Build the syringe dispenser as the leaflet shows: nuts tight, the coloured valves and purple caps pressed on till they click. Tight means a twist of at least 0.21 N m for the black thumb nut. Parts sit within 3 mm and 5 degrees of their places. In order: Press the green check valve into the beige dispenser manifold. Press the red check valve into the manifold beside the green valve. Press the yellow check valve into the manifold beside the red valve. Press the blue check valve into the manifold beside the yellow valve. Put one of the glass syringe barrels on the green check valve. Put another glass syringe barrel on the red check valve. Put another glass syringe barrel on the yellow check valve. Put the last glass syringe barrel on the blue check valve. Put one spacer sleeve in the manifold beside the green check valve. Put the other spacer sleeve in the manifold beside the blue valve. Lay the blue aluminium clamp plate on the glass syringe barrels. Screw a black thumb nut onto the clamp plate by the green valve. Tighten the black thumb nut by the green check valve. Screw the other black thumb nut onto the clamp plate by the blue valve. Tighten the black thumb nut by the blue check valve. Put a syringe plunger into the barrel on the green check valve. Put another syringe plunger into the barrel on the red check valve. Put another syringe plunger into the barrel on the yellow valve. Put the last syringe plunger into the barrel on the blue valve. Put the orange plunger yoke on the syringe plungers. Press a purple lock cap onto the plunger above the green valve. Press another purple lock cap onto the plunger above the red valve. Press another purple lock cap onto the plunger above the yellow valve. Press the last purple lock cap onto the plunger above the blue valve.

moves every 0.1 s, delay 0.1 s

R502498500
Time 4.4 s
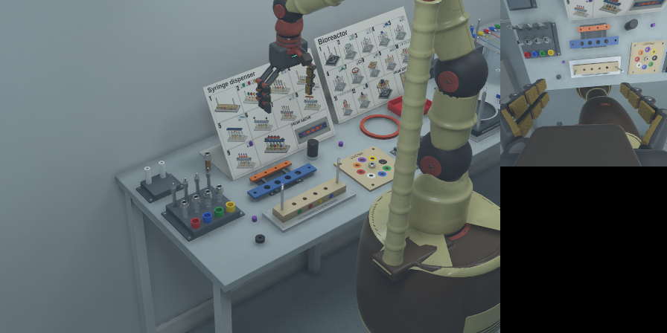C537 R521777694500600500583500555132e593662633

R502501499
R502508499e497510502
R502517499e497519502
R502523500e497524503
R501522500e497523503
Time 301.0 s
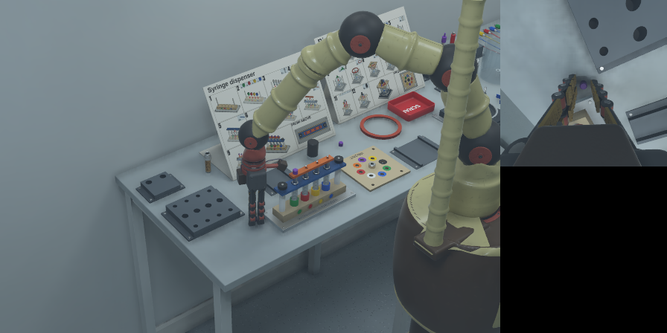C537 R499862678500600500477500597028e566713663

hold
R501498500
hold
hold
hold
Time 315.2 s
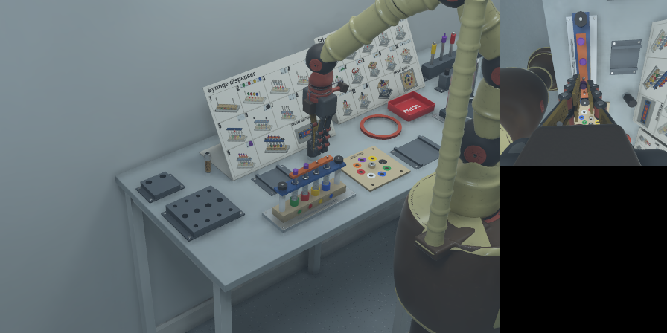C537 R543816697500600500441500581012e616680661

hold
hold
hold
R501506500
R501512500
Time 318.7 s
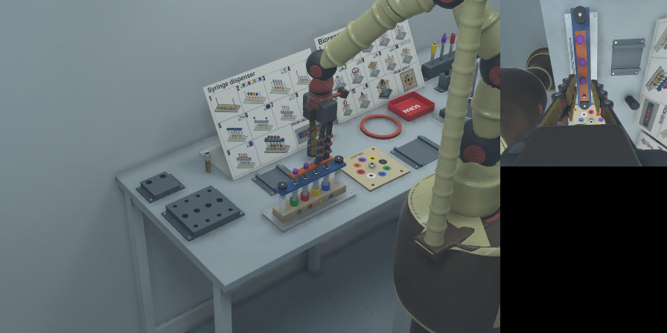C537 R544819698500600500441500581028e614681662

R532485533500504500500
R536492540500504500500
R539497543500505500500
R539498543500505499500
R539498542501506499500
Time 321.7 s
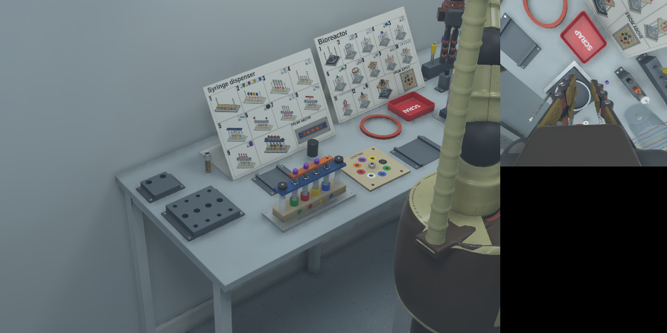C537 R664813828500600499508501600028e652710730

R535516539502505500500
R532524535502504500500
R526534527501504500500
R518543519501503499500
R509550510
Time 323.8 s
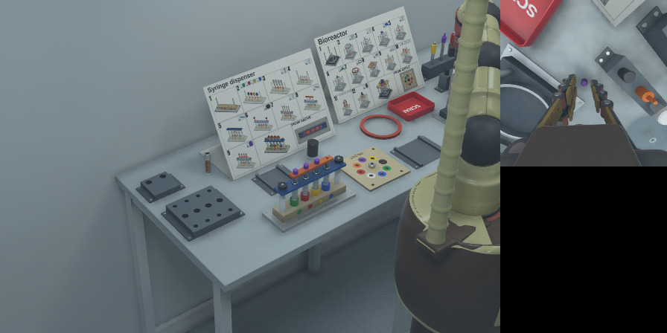C537 R679857846500600500516500599028e662747750

hold
R501504499
R502509499
R502511499
R501508499
hold
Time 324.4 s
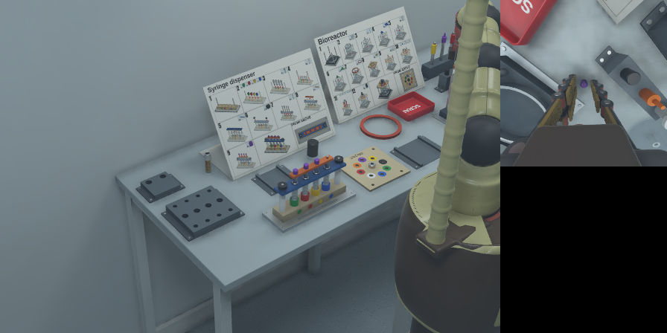C537 R680861846500600500515500599028e662750751

hold
hold
R499498498500500500472
hold
hold
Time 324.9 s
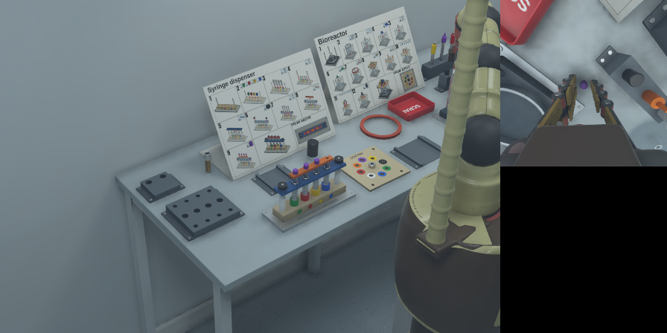C537 R680862846500600500515500599028e662750751

hold
hold
hold
hold
hold
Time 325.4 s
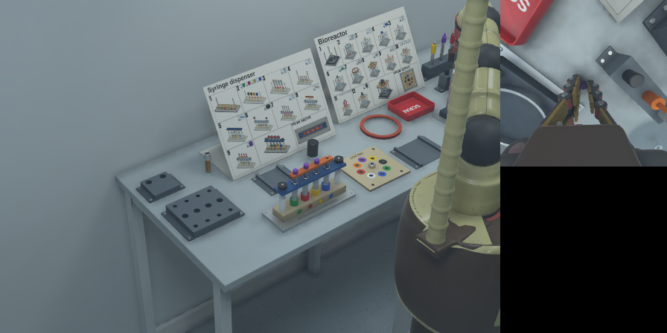C537 R680862846500600500515500599013e662750751

hold
hold
hold
hold
R500486499
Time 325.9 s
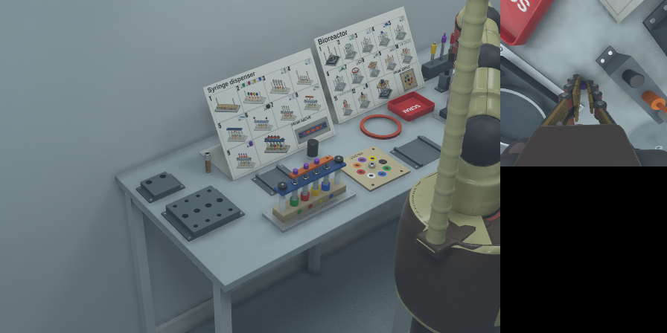C537 R680862846500600500515500599012e662750751

R500472499
R500455499
R500448497
R499443497
R497443495
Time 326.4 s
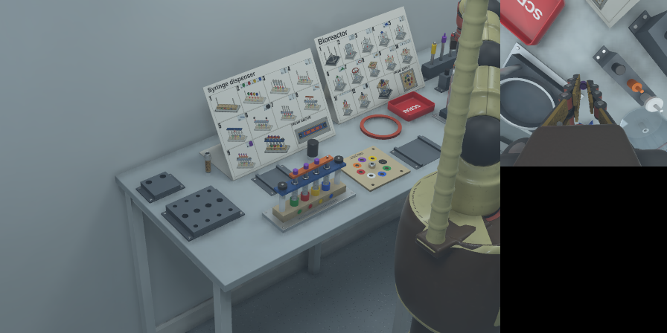C537 R680844846500600501515499599012e661738747

R491446489499499500500
R484450481499497500500
R475459471500496500500
R469467463500496500500
R466477458499495500500
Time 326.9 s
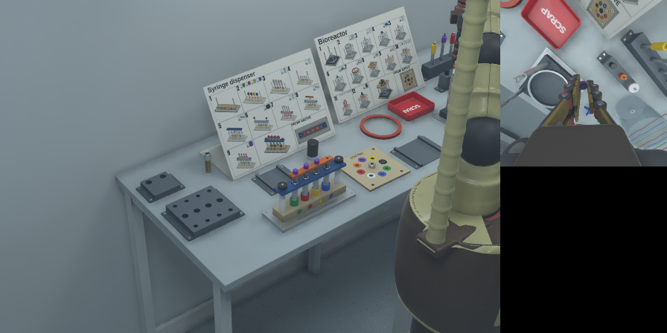C537 R672820838500600501512499599012e655716735

R464483457499494501500
R464490457499494501500
R463493456499494501500
R462496455499494500500
R462496455499493500500
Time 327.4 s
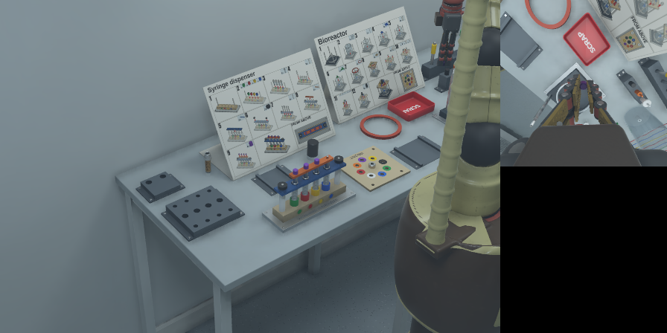C537 R653814816500600501501499600012e646699718

R462496456499493500500
R463496456499492501500
R463497455499492501500
R463496456499492501500
R462496456499492500500
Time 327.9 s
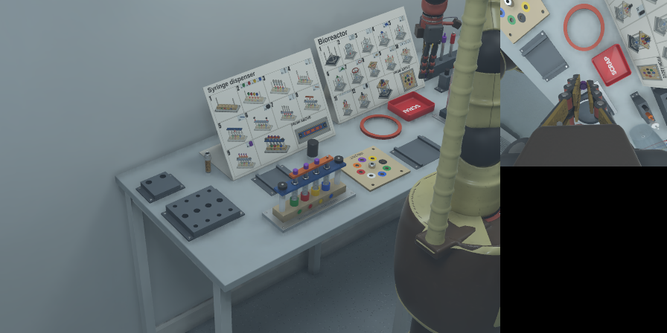C537 R634813794500600501488499599012e638689702

R462496456499492500500
R462496455499492501500
R463496456499492501500
R463496456499492501500
R463497456499492500500
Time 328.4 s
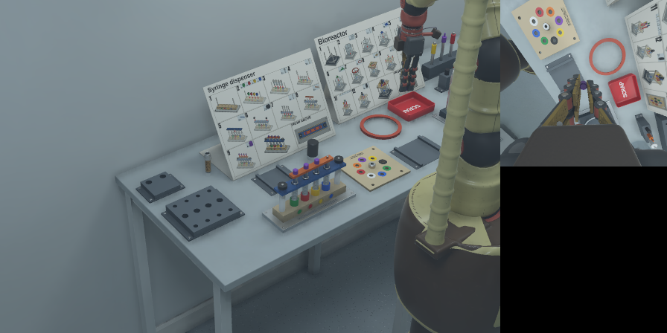C537 R614812772500600501474499597012e633683686

R462497456499492501500
R462496456499492501500
R463496457499492501500
R463496457499492501500
R463497457499493501500
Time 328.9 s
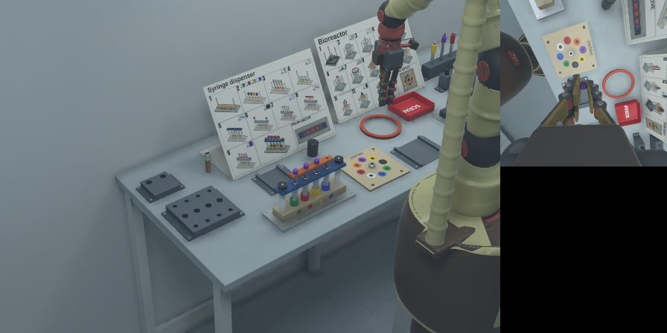C537 R594811750501600501461500592012e630679672

R463496457499493501500
R463496457499493501500
R464497457499493501500
R464497457499494501500
R464497457499494501500
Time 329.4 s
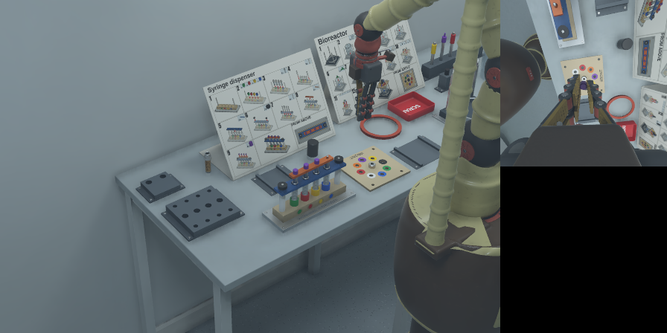C537 R575810728501600501450500586012e628677663

R463496457499495501500
R463497458499495501500
R466503461499496501500
R470510466499496501500
R481515477
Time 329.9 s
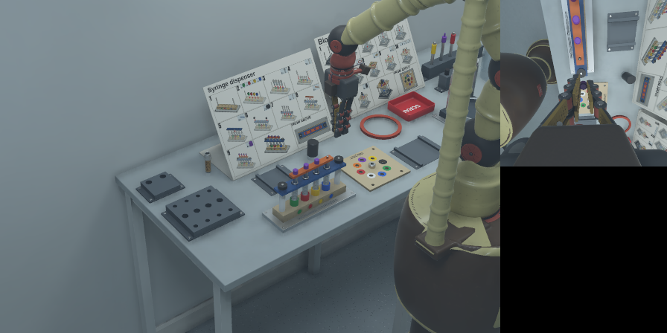C537 R556810707501600501443500582012e623678659

R491516488
R498510496
hold
hold
hold
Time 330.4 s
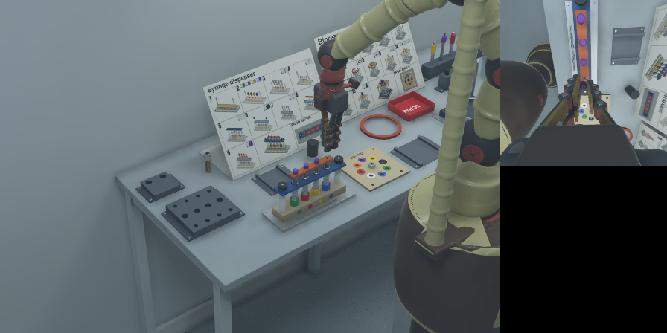C537 R552816702500600500442500581012e620679660

hold
R501499501
hold
R502499501
hold
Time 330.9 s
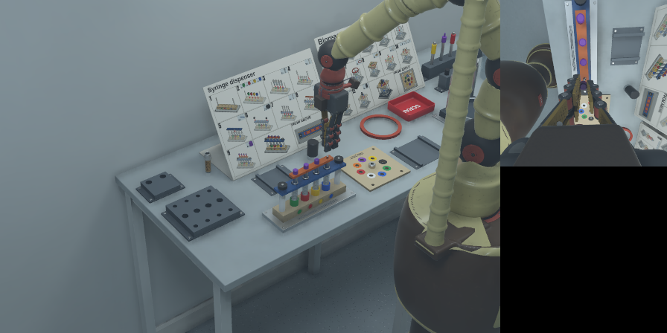C537 R552816702500600500442500581012e620679661

hold
hold
R502505500
R502512501
R501515501
R501512501
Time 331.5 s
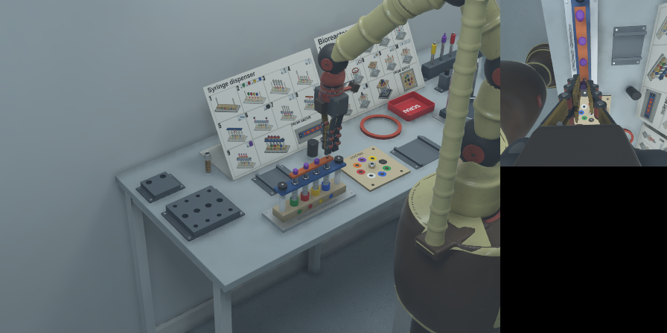C537 R552820703500600500442500581012e617681663

R501510500
R502509499
R502510499
R502510499
R502508499
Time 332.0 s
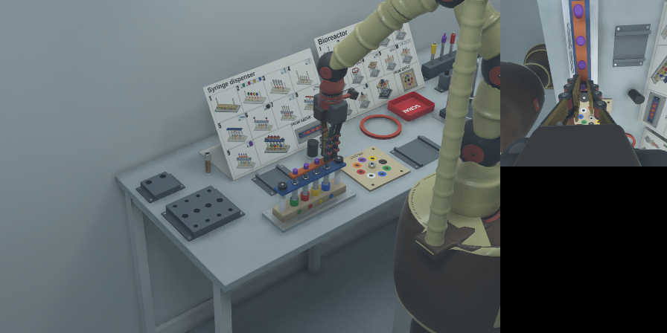C537 R551825703500600501442499581012e615682664

R503507499
hold
hold
R503503499
R503499499499499500516
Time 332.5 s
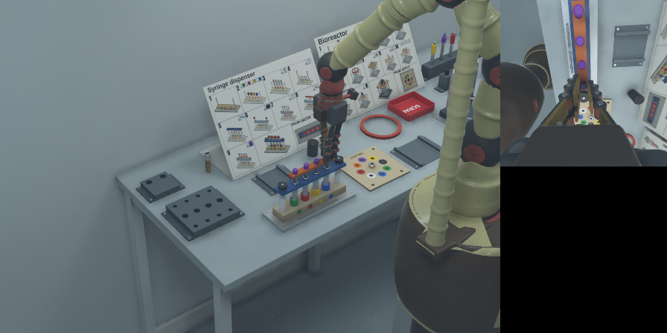C537 R551825703500600501442500581012e614682664

hold
R503499499500500500500
hold
hold
hold
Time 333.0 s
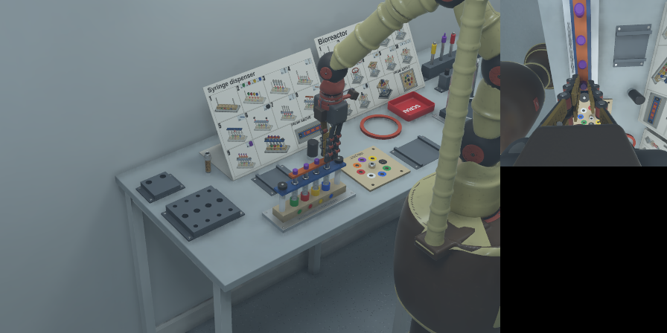C537 R552825703500600500441500581022e615682664

hold
hold
hold
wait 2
R501489500
R501478500500500500540
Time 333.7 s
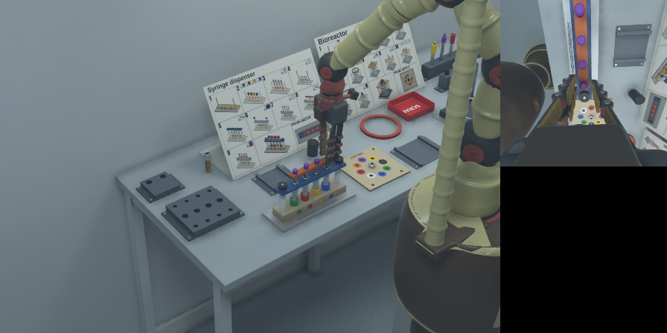C537 R552824703500600500441500581028e615682664

R502466499500500500540
R503459498500500500540
R506454493500500500540
R510454488500500500540
R514459482500500500540
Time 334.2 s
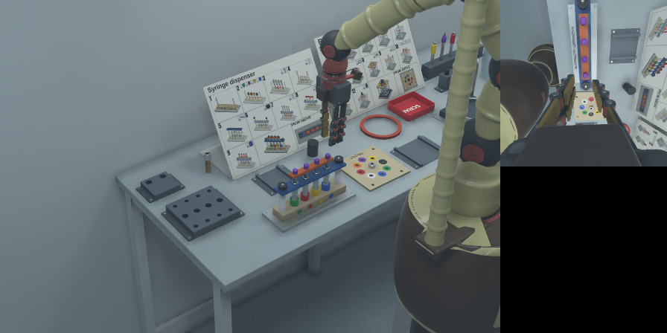C537 R554804700500600501441499581042e629676655

R516466480499500500538
R514475483
R510483488
R505491494
R502496498
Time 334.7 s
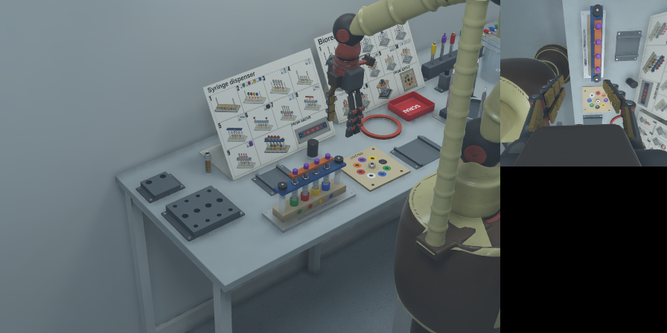C537 R559793693499600500441500581080e639674649

hold
hold
hold
hold
hold
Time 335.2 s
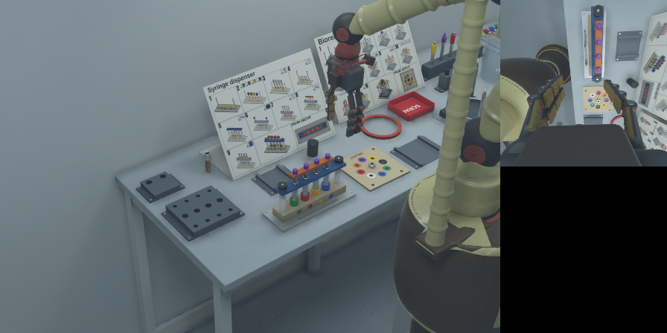C537 R559793693500600500441500581080e640674648

R503498499
hold
hold
hold
R501499500
hold
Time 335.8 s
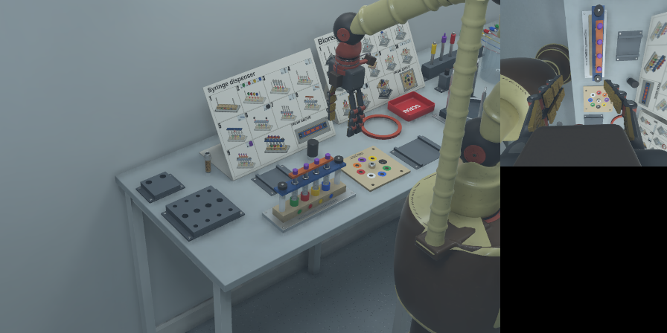C537 R559792692500600500441500581080e640674648

hold
hold
hold
hold
hold
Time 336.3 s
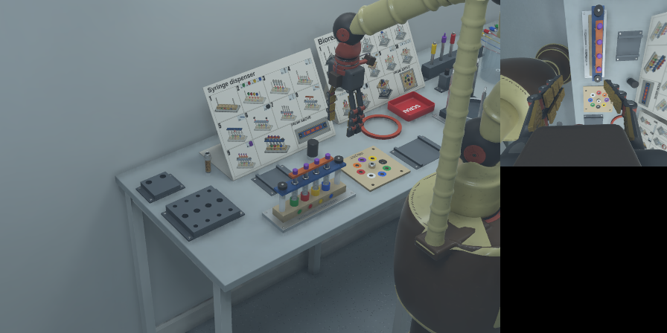C537 R559792693500600500441500581080e640674648

hold
hold
hold
hold
hold
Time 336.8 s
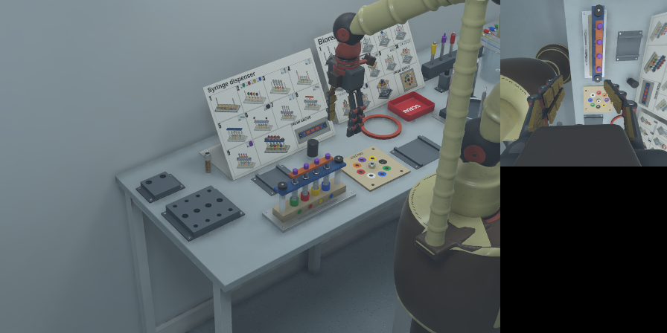C537 R559793693500600500441500581080e640674648

done
